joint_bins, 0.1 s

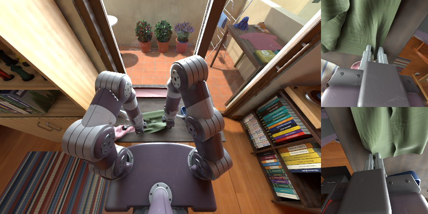R joints -28 42 -4 138 0 5 -67, 312 -57 54, -1 0 -100, 100 9 -1, 7. L joints -13 12 55 113 -116 0 47, 281 136 13, 0 0 -100, -99 -14 0, 19. Torso joints 698. Base. Head 0 57. Camera 11 0 760, 54 0 -84, 0 -100 0

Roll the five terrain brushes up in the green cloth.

128 128 128 128 128 128 128 18 128 128 128 128 128 128 128 44 128 128 128 128 128 128
